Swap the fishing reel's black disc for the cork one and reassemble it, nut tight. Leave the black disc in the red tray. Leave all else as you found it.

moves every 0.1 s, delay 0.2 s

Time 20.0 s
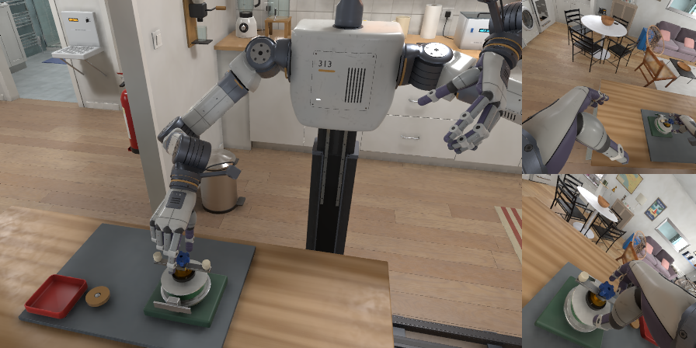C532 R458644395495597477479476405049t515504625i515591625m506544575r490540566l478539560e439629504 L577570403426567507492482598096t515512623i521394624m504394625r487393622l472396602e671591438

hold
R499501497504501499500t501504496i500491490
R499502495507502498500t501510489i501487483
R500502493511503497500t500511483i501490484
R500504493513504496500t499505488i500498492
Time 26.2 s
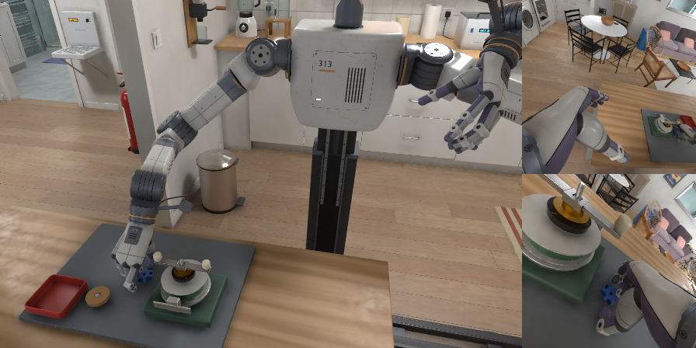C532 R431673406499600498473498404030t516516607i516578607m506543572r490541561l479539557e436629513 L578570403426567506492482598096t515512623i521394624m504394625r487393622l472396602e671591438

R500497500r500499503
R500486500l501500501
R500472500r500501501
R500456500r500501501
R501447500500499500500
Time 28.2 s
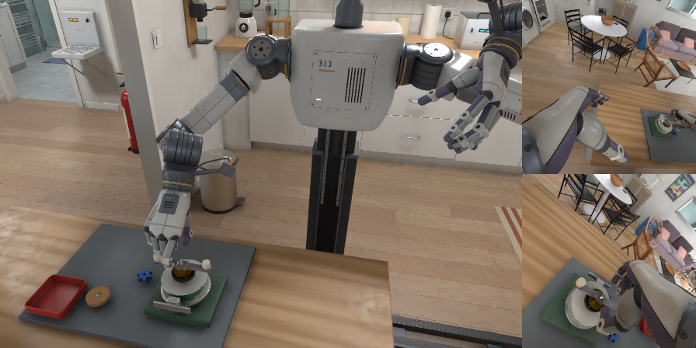C532 R458641392499600497478496403030t516516607i516578607m506544574r490540566l479539559e441625491 L578570403426567506492482598096t515512623i521394624m504394625r487393622l472396602e671591438

R500524500t501505500i501495500
R499518500t500503500i500495500
R499509500
Ri500498500
Rt500501500
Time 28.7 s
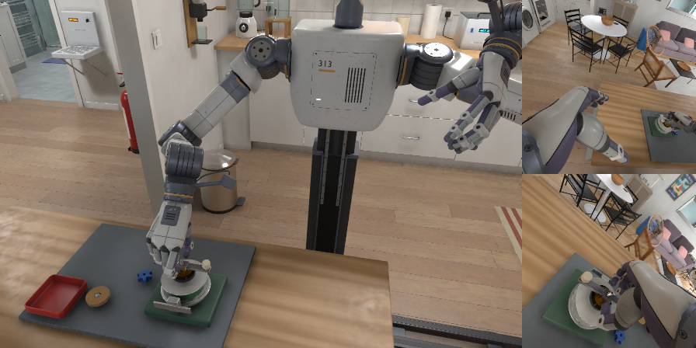C532 R458649392499600497478497403020t516522606i517571608m506544574r490540566l479539559e442627493 L578570403426567507492482598096t515512623i521394624m504394625r487393622l472396602e671591438

Rt500499500i500499500
Rt500502499i500497499m500500499r500500499
Rt501504500i501495500m500500501r500501500
Rm500500501
Rt501504501i501496501r500500501
Ri500495500
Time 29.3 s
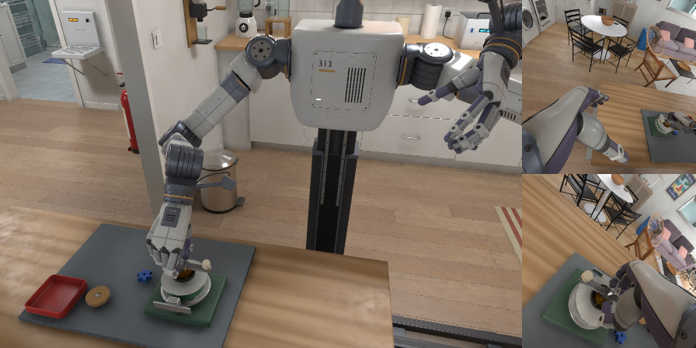C532 R458649392499600497478497403014t517526606i518565607m506543575r490541566l479539559e442628493 L578570403426567506492482598096t515512623i521394624m504394625r487393622l472396602e671591438

Rt500503500i500495500
Rt500503500i500495500m500500499
Rt500503500i500499500
Rt500501499i500498499r500500499
Rt500504497i501495497m500500498r500500497l500500498
Rt501507496i502491495m500500497
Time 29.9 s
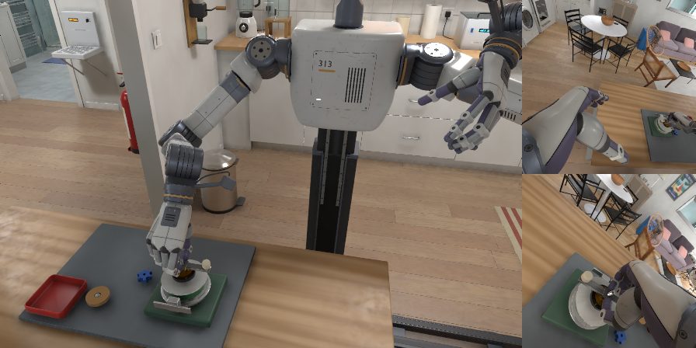C532 R458649392499600497478496403008t517530607i518561608m506543574r490540566l479539559e442628493 L578570403426567506492482598096t515512623i521394624m504394625r487393622l472396602e671591438

Rt501508496m500500497r500500497l501500497
Rt501509496i502489495m500500497r500500497
Rm500500497r500500497l501501498
Rm500500497r500500497l500500498
Rm500500497r500500497l500500498
R500500500
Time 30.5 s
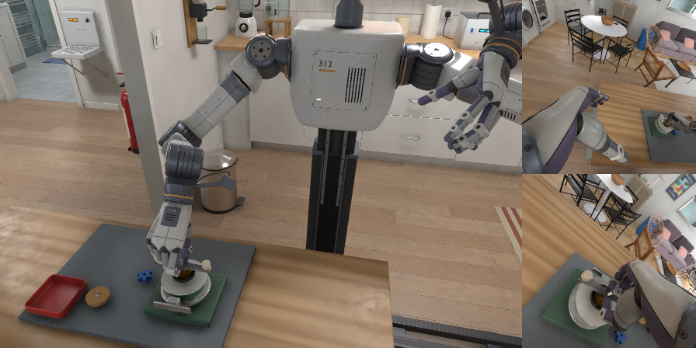C532 R458649392499600497478496403007t518531607i518561608m506543569r490540562l479540556e442628493 L578570403426567506492482598096t515512623i521394624m504394625r487393622l472396602e671591438

R500495500m500500497r500501497l500501498
R500489499
R500479499
R501475502i502489494m500501498r499501499l500501499
R502475511
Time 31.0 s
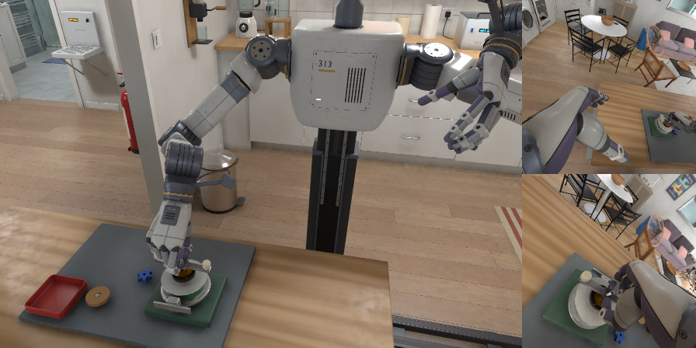C532 R458646392499600497478497403007t518531607i518561609m506544565r491541557l479541552e441626492 L578570403426567507492482598096t515512623i521394624m504394625r487393622l472396602e671591438

R504481523
R507490540m500501499r500501499l500501499
R509499552e482498543
R510507558
R509515556
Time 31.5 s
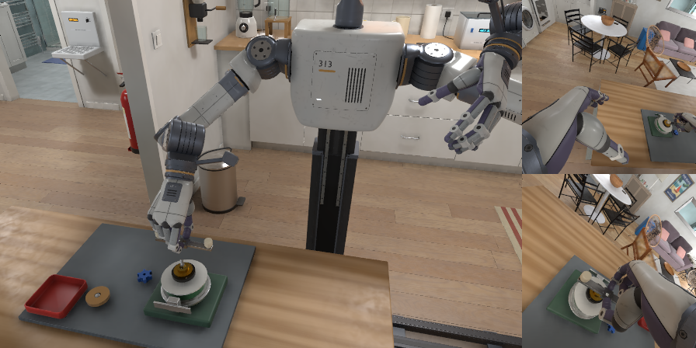C532 R459638400499600496478496403007t518531607i519561609m506545563r490542557l478542552e438625496 L578570402426567507492482598096t515512623i521394624m504394625r487393622l472396602e671591438

R508531542
R505547528
R503558513
R501560506
R500552501
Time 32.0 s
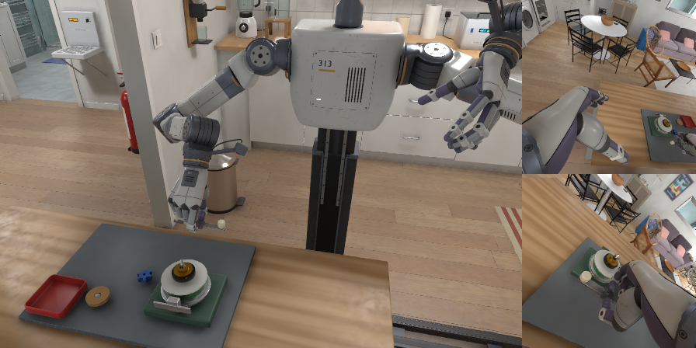C532 R463651423499600496478496403008t518531607i519561609m506545563r490542556l478542551e433626522 L578570403426567507492482598096t515512623i521394624m504394625r487393622l472396602e671591438

R500541500
R500529500
R500519500
R500509500
hold
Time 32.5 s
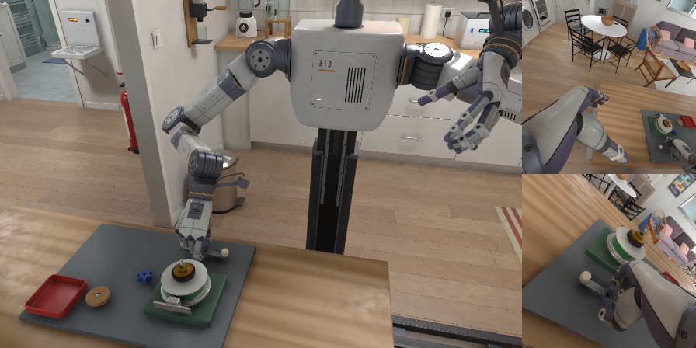C532 R463671424499600497478497403008t518531607i519561609m506545563r490542556l478542551e437631526 L578570403426567506492482598096t515512623i521394624m504394625r487393622l472396602e671591438

hold
R500501500t500504498i501494497
Rt500499500i500499500
Rt500498500i500502500
Rt500495501i500504500
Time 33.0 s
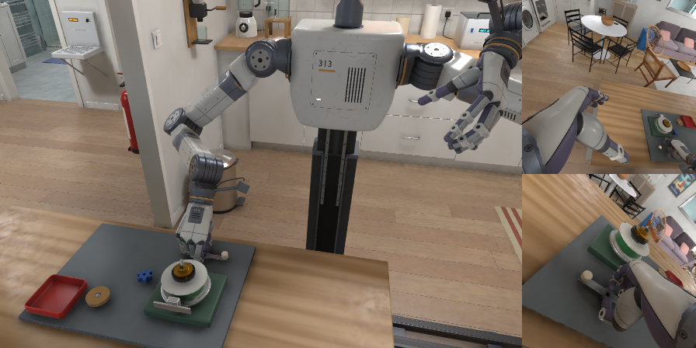C532 R463673424499600497478496403008t518531607i519561609m506545563r490542556l478542551e438632527 L578570403426567506492482598096t515512623i521394624m504394625r487393622l472396602e671591438

Rt499493501i499508500m500499503r500499502l500499501
Rt499496499i498507499m500499506r500497503l501498505
Rt500499499i499503499r500499506l500498503
Rt500502499m500500506r500499504l501498505
Rm500500505r500499503l500499504
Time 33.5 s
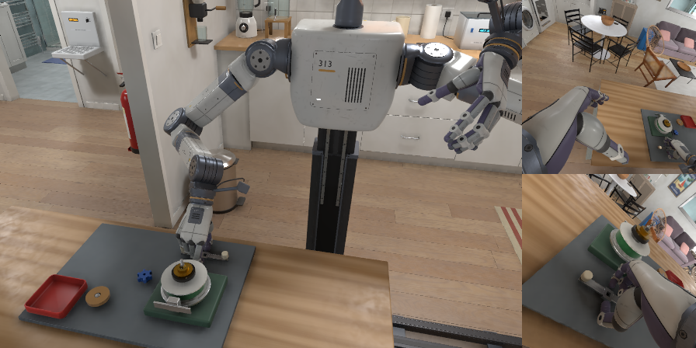C532 R463674424499600497478497403017t517524607i518568608m506544565r490541558l478541553e438632527 L578570403426567507492482598096t515512623i521394624m504394625r487393622l472396602e671591438

R500499500m500499505r500500502l501499504
R500492500r500500502
R500479500500501500500r500500502
R500462500500502500500r500500502l500500501
R500449500500503500500
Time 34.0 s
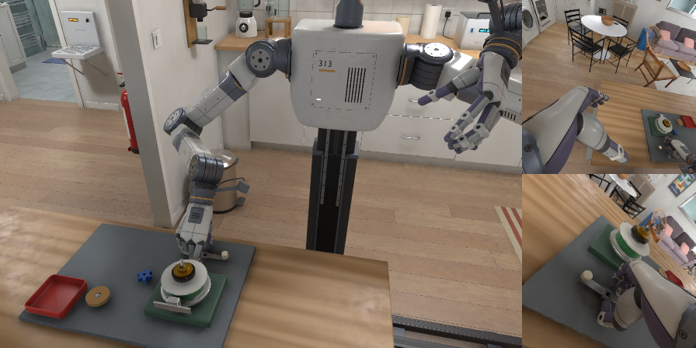C532 R463672424499600497478497403015t517526606i517568608m506543574r490540564l479539559e437631526 L578570403426567507492482598096t515512623i521394624m504394625r487393622l472396602e671591438

R499442496500503500500r500501501
R498442490500503499500r500501501
R496451477501504499500
R494466460501506499500
R492484447501507500500
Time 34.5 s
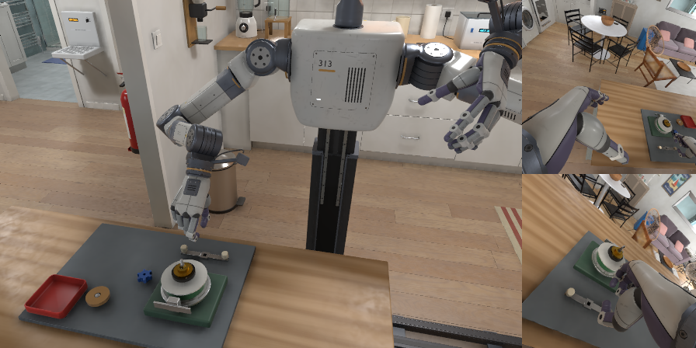C532 R463647422499600496473496404015t517526606i517568608m506543574r490540566l479539560e434626516 L578570403426567506492482598096t515512623i521394624m504394625r487393622l472396602e671591438

R491498442501506500500
R491504448501505500500
R492506458500505500500
R494504472
R497503486
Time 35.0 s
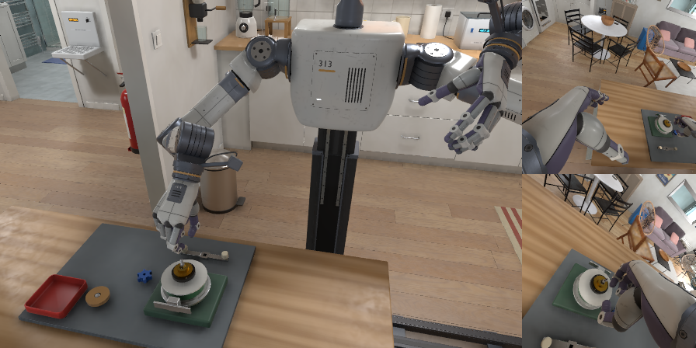C532 R459642400500600498465499406015t517526606i517568608m506543574r490540566l479539560e441627495 L578570402426567506492482598096t515512623i521394624m504394625r487393622l472396602e671591438

R499501496
hold
hold
hold
R500511500
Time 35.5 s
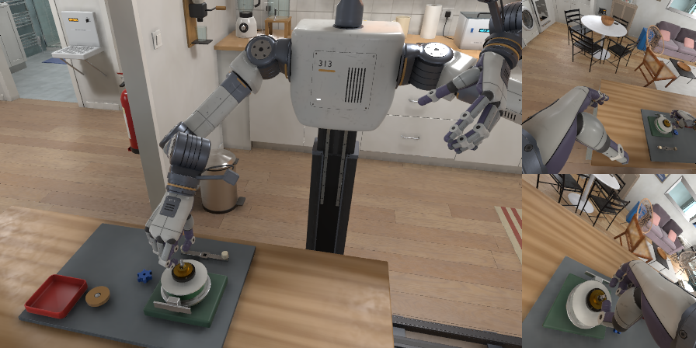C532 R458643392500600498462498408015t517526606i517568608m506543574r490540566l479539560e444627489 L578570403426567506492482598096t515512623i521394624m504394625r487393622l472396602e671591438

R500521500
R500526500501501500500
R500520500
R500512500
hold
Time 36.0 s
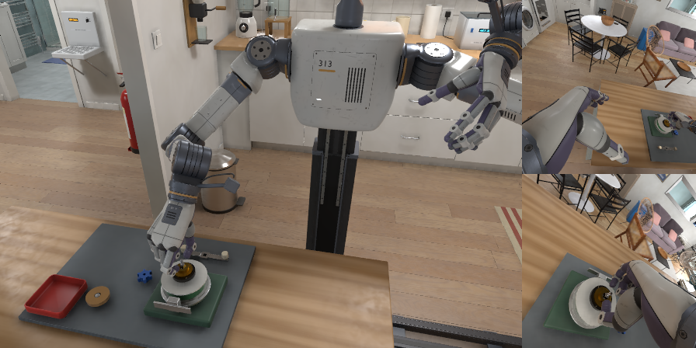C532 R458649392500600498462498408015t517526606i517568608m506543574r490540566l479539560e444629491 L578570403426567506492482598096t515512623i521394624m504394625r487393622l472396602e671591438

hold
hold
Rt500510500i501489500
Rt500503499i500497499
Rt500503500i500497500
Rt500500498i500498498
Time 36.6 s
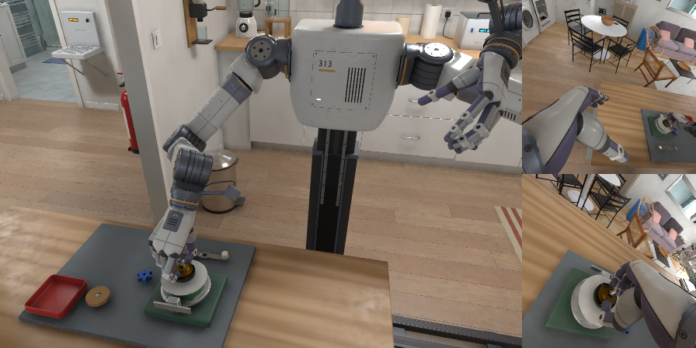C532 R458652392500600499461499408009t517529607i518564608m506543574r490540566l479539560e445630491 L578570403426567506492482598096t515512623i521394624m504394625r487393622l472396602e671591438

Rt501504498i501493498m500500498r500500497l500500498
Rt501508496i502491495m500500497l501500497
Ri501492496m500500497r500500497
R500500500t501510496i501491496m500500497r500500497l501501497
Rm500500497r500500497
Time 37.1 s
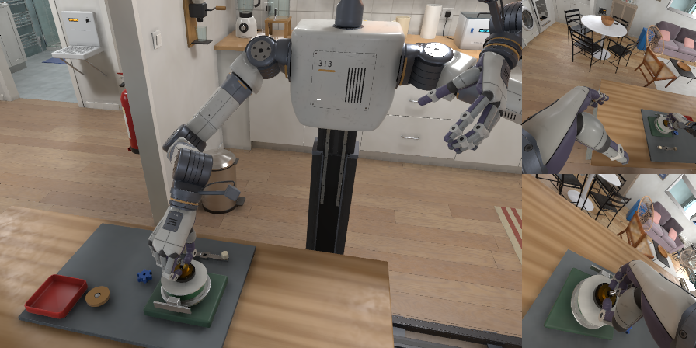C532 R458652392500600499461499408009t517529606i518563607m506543571r490540563l479539557e445630492 L578570403426567507492482598096t515512623i521394624m504394625r487393622l472396602e671591438

Rm500500497r500500497l500500498
Rm500500497r500500497l500500498
R500499500
R500495500m500500497r500501497l500501498
R500488500
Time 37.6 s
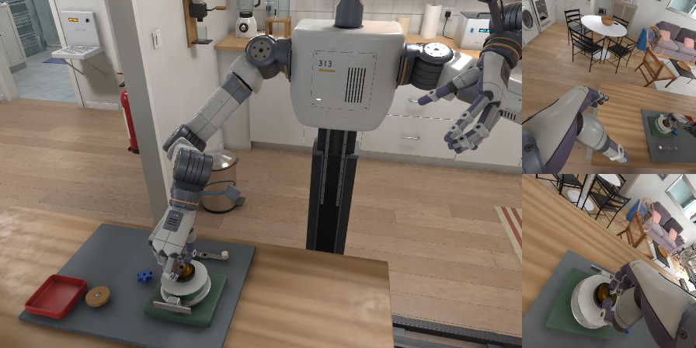C532 R458652392500600499461499408008t517530606i518563608m506543567r490540559l479540554e445630491 L578570403426567506492482598096t515512623i521394624m504394625r487393622l472396602e671591438

R500482500e495492496
R500479500m500501498r499501499l500501499
R500479500
R498478500
R490480505m500501499r500502499l500501499
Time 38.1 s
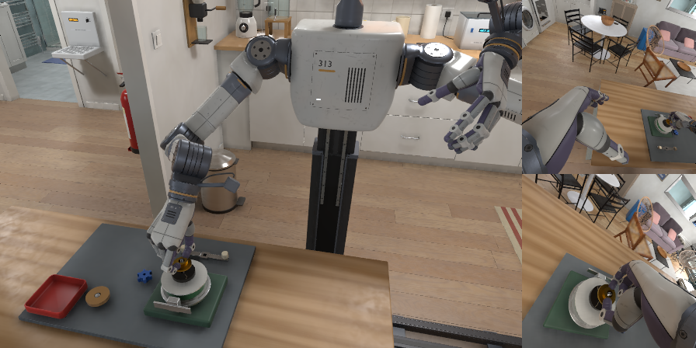C532 R458646392499600499461498408009t517530607i518563608m506544564r490541557l479541552e444628490 L578570403426567506492482598096t515512623i521394624m504394625r487393622l472396602e671591438

R479482511
R463490520
R452497525
R445502529
R445504529
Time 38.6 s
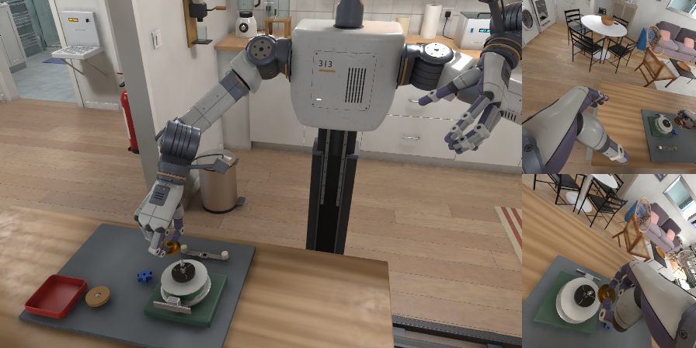C532 R448637397499600499461499408009t517530607i518563608m506545562r490543556l478542551e437623496 L578570403426567507492482598096t515512623i521394624m504394625r487393622l472396602e671591438

R445509529
R448516527
R456530523
R466543518
R479554511
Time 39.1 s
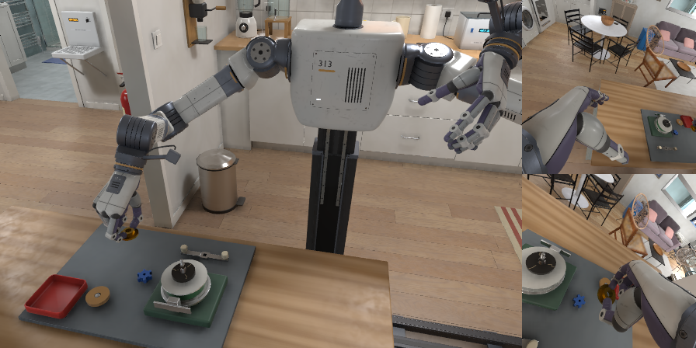C532 R422642410500600499461499408009t517530607i518563608m506545562r490543556l478542551e429618514 L578570403426567507492482598096t515512623i521394624m504394625r487393622l472396602e671591438

R489557505
R497552501
R500543500
R500529500
R501519501
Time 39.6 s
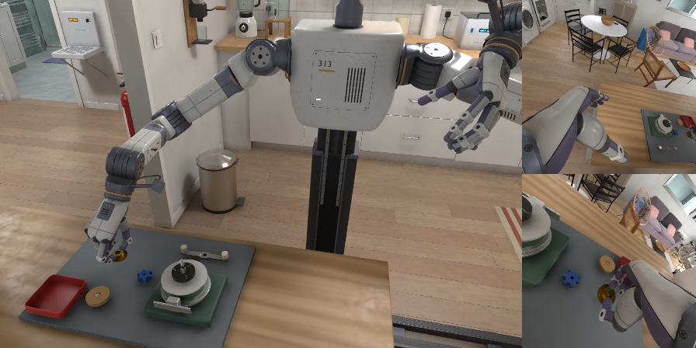C532 R414667414500600499461499408009t517530607i518563608m506545562r490543556l478542551e433625520 L578570403426567506492482598096t515512623i521394624m504394625r487393622l472396602e671591438

R500509500
hold
hold
hold
Rt501504498i501495498
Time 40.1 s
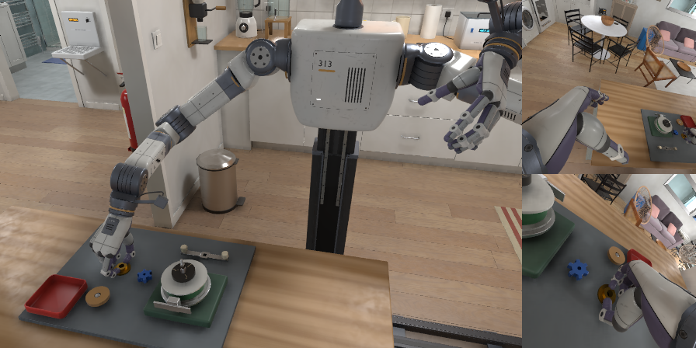C532 R414673414500600499461499408009t517530606i518563608m506545562r490543556l478542551e434627520 L578570403426567506492482598096t515512623i521394624m504394625r487393622l472396602e671591438

Rt501500500i500499500
Rt500498500i500502500
Rt499495501i499504500
Rt499494500i499506500m500499503r500499502l500499501
Ri499505500m500499506r500496504l501498505
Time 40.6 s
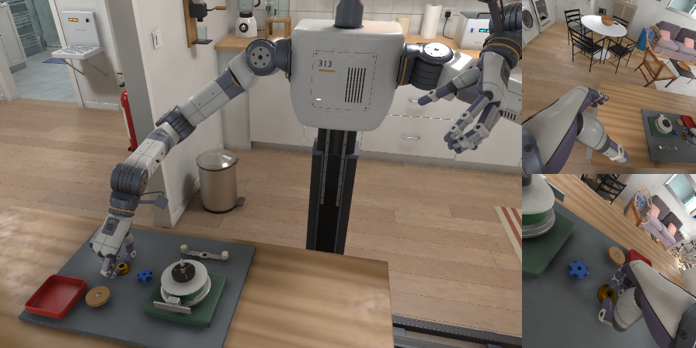C532 R414673414500600499461499408011t518529607i518564608m506545562r490543556l478542551e434627520 L578570403426567506492482598096t515512623i521394624m504394625r487393622l472396602e671591438

Rt500499500r500499505l500499503
Rm500500506r500499503l501498505
Rt500501500m500500506r500501504l500500503
Ri500499500
R500493500m500500503r500501503l500500502
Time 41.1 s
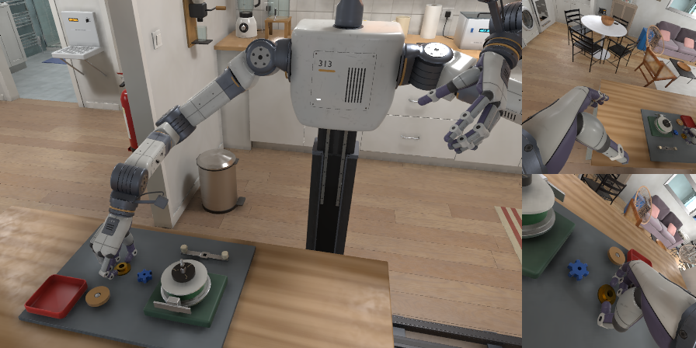C532 R414673414500600499461499408018t517524607i517570608m506544569r490541560l478540555e434627520 L578570403426567506492482598096t515512623i521394624m504394625r487393622l472396602e671591438

R500481500r500500502
R500470500
R500468500r500499501l501500501e490486501
R500475500r500499501
R500487500l501499501
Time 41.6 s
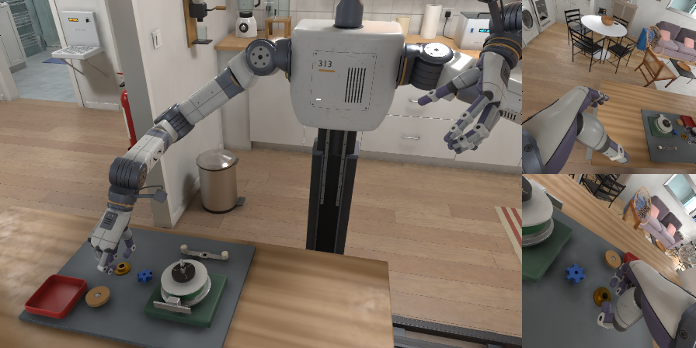C532 R415668414500600499461499408017t517525607i517569608m506544574r490541564l478540558e433625520 L578570403426567507492482598096t515512623i521394624m504394625r487393622l472396602e671591438

Rr500499501
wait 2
Rt501499501i500501502
Rt501494508i498508510
Rt501481516i498522516
Rt499471515i498529513
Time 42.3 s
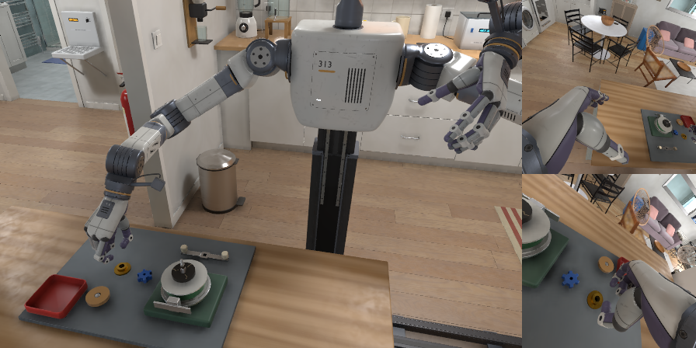C532 R414661414500600499461499408017t517525607i517570608m506544574r490540566l479539560e430622520 L578570403426567506492482598096t515512623i521394624m504394625r487393622l472396602e670591438

Rt500471508i500523506
Rt498481501i501512500
Rt498491499i501505499
hold
Ri500503499
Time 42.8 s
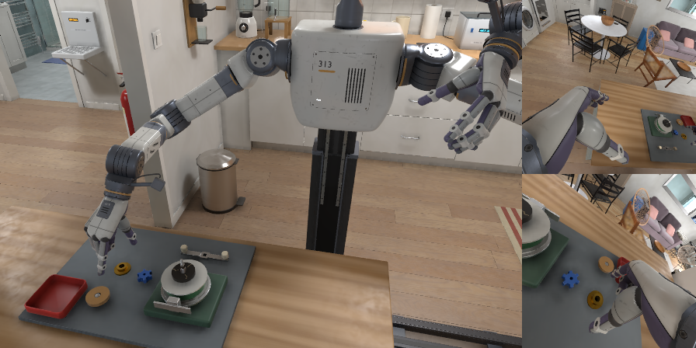C532 R415661414500600499461499408069t517489624i515603625m506544574r490540566l479539560e430622520 L578570403426567507492482598096t515512623i521394624m504394625r487393622l472396602e670591438

R500499500t500504501i500498501
R500491501498501499500t500517501i500488501
R499478501496504497500
R500464501494507494500t500513500i500487500
R501453500493510491500t500502500i500497500
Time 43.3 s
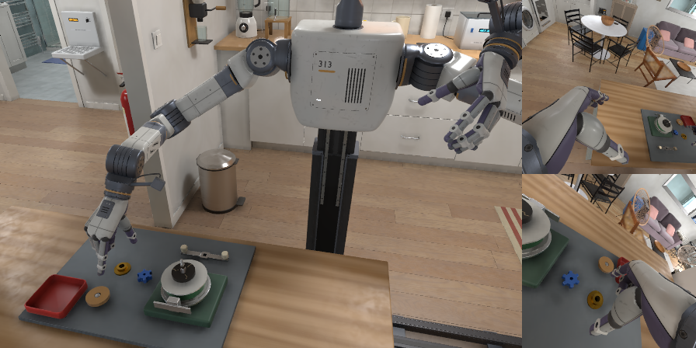C532 R415659414500600497460498408057t516498625i515597626m506544574r490540566l479539560e430621521 L578570403426567507492482598096t515512623i521394624m504394625r487393622l472396602e670591438

R506452498492512490500t500509500i500490500m500500499r500500499l500501499
R512459495491512489500t500504500i500499500m500500501r500501500l500501500
R521472492490513489500t500510500i500493500m500500499r500500499l500500499
R529483489490513489500t500499500i500499500m500500501r500500501l500500501
R536494486491513489500i500499500
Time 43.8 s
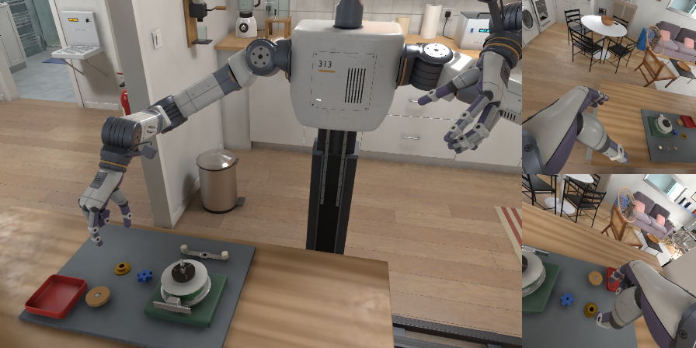C532 R418639413514598483444493417040t516510624i515586625m506544574r490540566l479539559e429619521 L578570403426567506492482598096t515512623i521394624m504394625r487393622l472396602e670591438

R540500484491512489500
R543504483490513489500
R543506483490513489500
R543506483490513489500
R542506484491512489500
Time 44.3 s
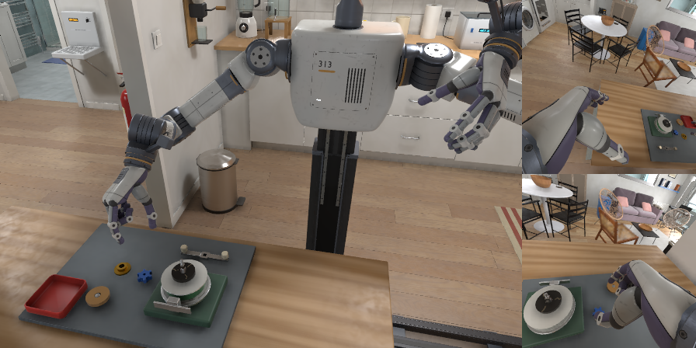C532 R436637405525590463427493433040t515509624i515585625m506544574r490540566l479539560e438631515 L578570403426567507492482598096t515512623i521394624m504394625r487393622l472396602e670591438

R536504486492510491500
R529503488494508493500
R518503493496505496500
R508501497
hold
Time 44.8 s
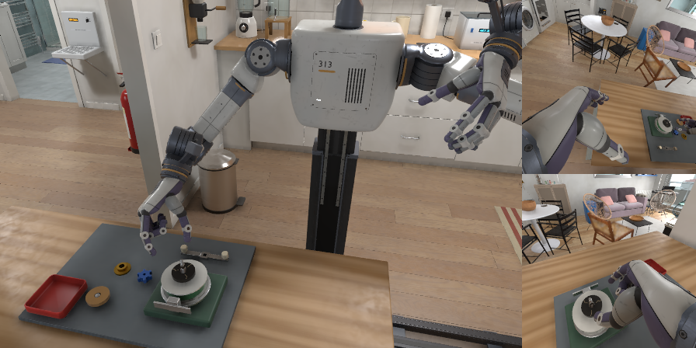C532 R453638399530580448416497446041t515509624i515585625m506544574r490540566l479539560e448641510 L578570403426567506492482598096t515512623i521394624m504394625r487393622l472396602e670591438

hold
hold
R503509495
R505517490
R507525488
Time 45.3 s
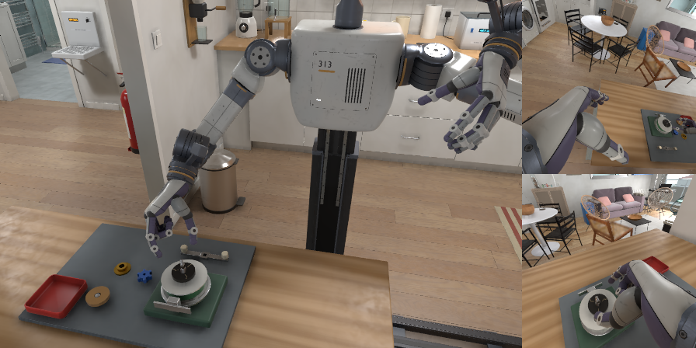C532 R455639398530579446415497448041t515509624i515585625m506544574r490540566l479539560e450643509 L578570403426567506492482598096t515512623i521394624m504394625r487393622l472396602e670591438

R506525489
R504523493
R502518497
R500510500e501500503
Re499499502
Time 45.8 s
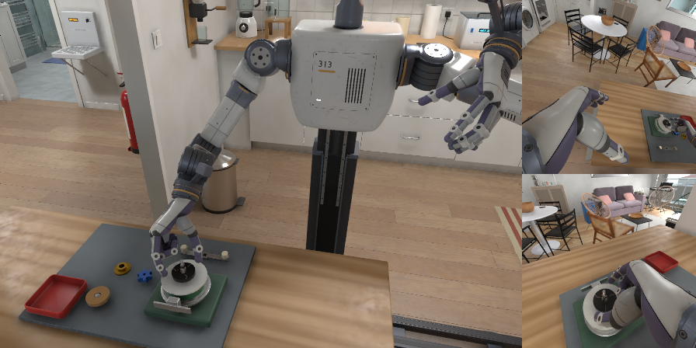C532 R458649393531579447415498448041t515509624i515585625m506544574r490540566l479539560e455646509 L578570403426567507492482598096t515512623i521394624m504394625r487393622l472396602e670591438

hold
hold
R500500500
Rt500512500i500488500
hold
Rt500511500i500488500
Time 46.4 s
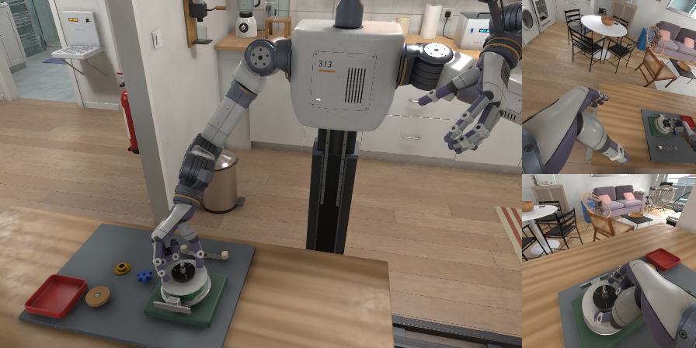C532 R458651393530579446415497448040t515509624i515584625m506544574r490540566l479539560e455646509 L578570403426567506492482598096t515512623i521394624m504394625r487393622l472396602e670591438

Rt499500500i500498500
Rt500505499i501493499m500500498r500500498l500500498
Rt501511498i502488498m500500497r500500497
Rt501514498i501487498m500500497l501500497
Rt501516497i501485497m500500497r500500497
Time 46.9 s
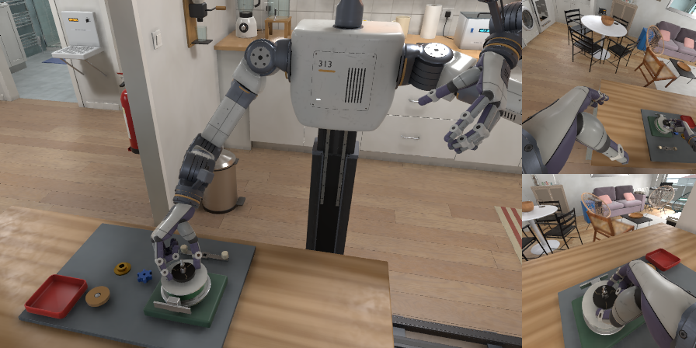C532 R458651393530579446415497448030t515515624i515576626m506544573r490540565l479539559e455646509 L578570403426567506492482598096t515512623i521394624m504394625r487393622l472396602e670591438

Rm500500497r500500497l501501497
Rm500500497r500500497
Rt501515498i502485497m500500497r500500497l500500498
R500499500m500500497r500500497l500500498
R500494500
R500488500m500500497r500501497l500501498
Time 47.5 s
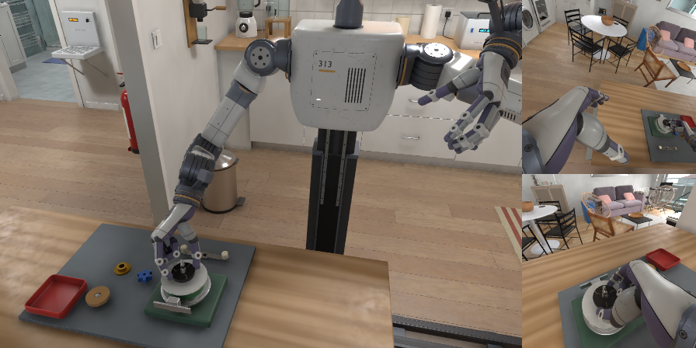C532 R458651393530579446415497448029t515516624i515575625m506544568r491540560l479540555e455646509 L578570403426567507492482598096t515512623i521394624m504394625r487393622l472396602e670591438

R500480499
R500476500
R500474500m500501498r499501499l500501499
R498474500
R490477500501500500500
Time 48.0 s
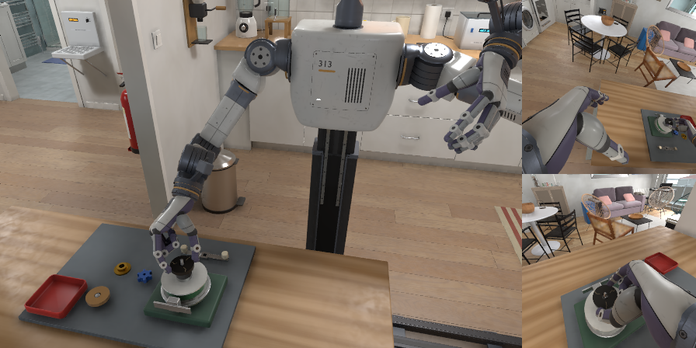C532 R458643393530579446415497448029t515516624i515575625m506544564r491541557l479541552e453644506 L578570403426567507492482598096t515512623i521394624m504394625r487393622l472396602e670591438

R479481500r500502499l500500499
R464489500502500501500e481484501
R451496499503499501500
R443500500503499502500
R441501500503499502500
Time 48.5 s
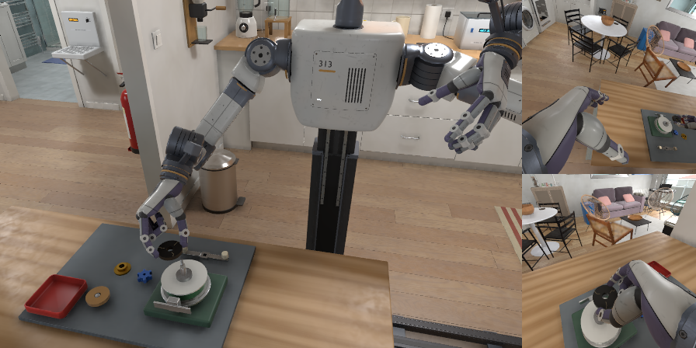C532 R451635393530580447415498448029t515516624i515575625m506545563r490543556l478542551e449640503 L578570403426567507492482598096t515512623i521394624m504394625r487393622l472396602e670591438

R442501500503499502500
R443501500503499502500
R442502500503500502500
R442504500503500502500
R442508499502499502500
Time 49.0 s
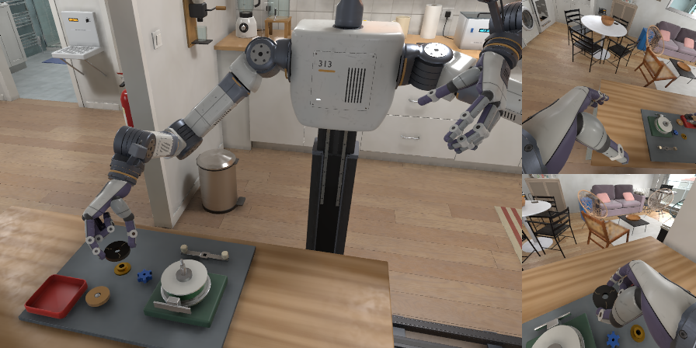C532 R421635393529584453416498446029t515516624i515575625m506545563r490543556l478542551e439629504 L578570403426567506492482598096t515512623i521394624m504394625r487393622l472396602e671591438

R444513500502499503500
R448521500503500503500
R453529500503500502500
R465539499502500501500
R476546500501500501500t502516498
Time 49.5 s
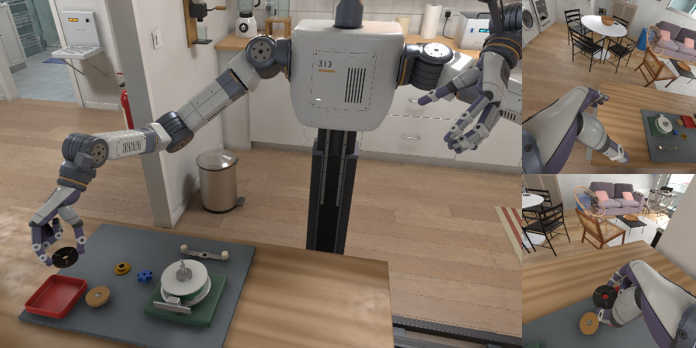C532 R396640393526586457417498444029t515516624i515575625m506545563r490543556l478542551e435623501 L578570403426567506492482598096t515512623i521394624m504394625r487393622l472396602e670591438

R489544500
R496534500
R500519500
R501508500
hold
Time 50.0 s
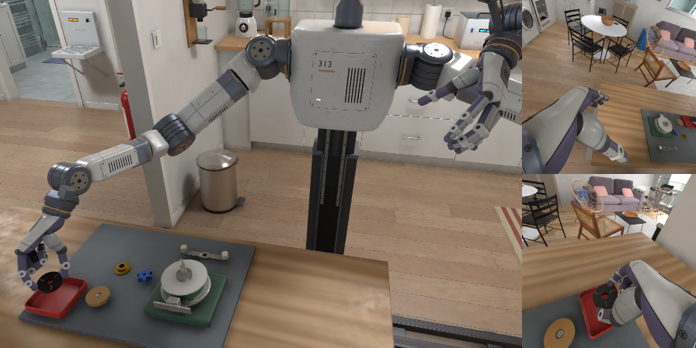C532 R385659393526587459417498444029t516516624i515575625m506545563r490543556l478542551e438624496 L578570403426567506492482598096t515512623i521394624m504394625r487393622l472396602e670591438

hold
hold
R500506500
R500512500
R500515500
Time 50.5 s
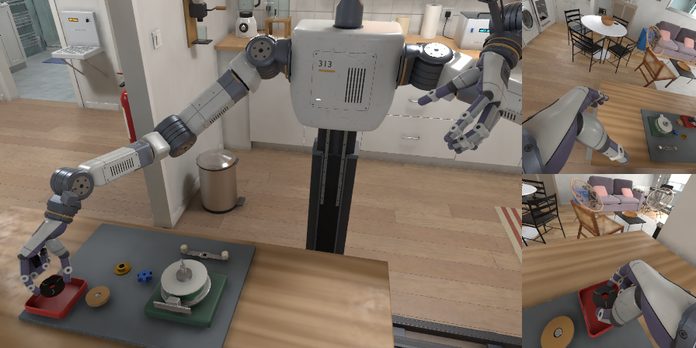C532 R385661393526587459417498444029t516516624i515575625m506545563r490543556l478542551e438624496 L578570403426567506492482598096t515512623i521394624m504394625r487393622l472396602e670591438

R500513499
R500513500
R500512500
R500508500
hold
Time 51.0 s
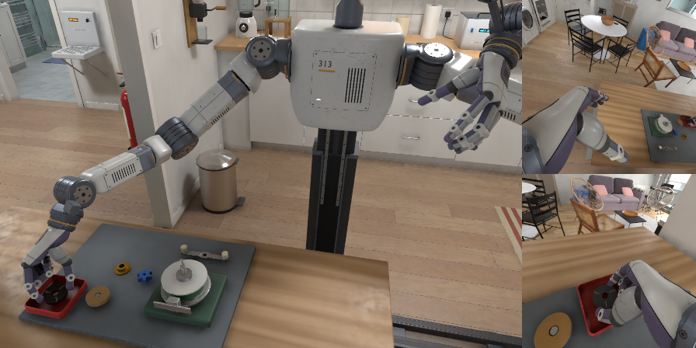C532 R385667393526587459417498444029t516516624i515575625m506545563r490543556l478542551e439625495 L578570403426567507492482598096t515512623i521394624m504394625r487393622l472396602e670591438

hold
Rt501512498i501489498
Rt500504500i500496500
Rt500499500i500501500
Rt500497500i500503500
Rt500495500i500505500
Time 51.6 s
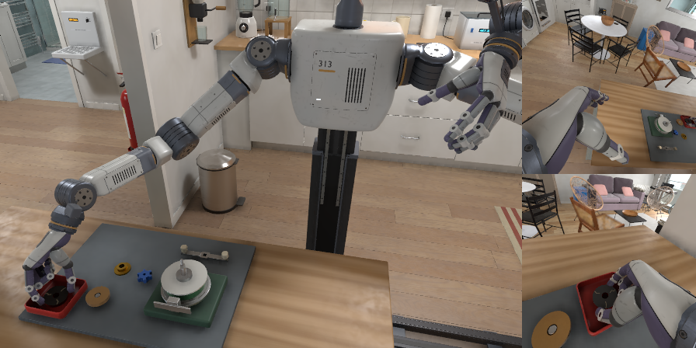C532 R385669392526587459417498444031t516515625i515577626m506545563r490543556l478542551e440626494 L578570403426567506492482598096t515512623i521394624m504394625r487393622l472396602e670591438

Rt499494500i500506500m500499505r500498504l500499504
Ri500504500m500499506r500499504l500499503
Rt499496500m500500506r500498507l501498506
Rm500500506r500499504l500499503
Rt499499500m500500505r500500503l500500503
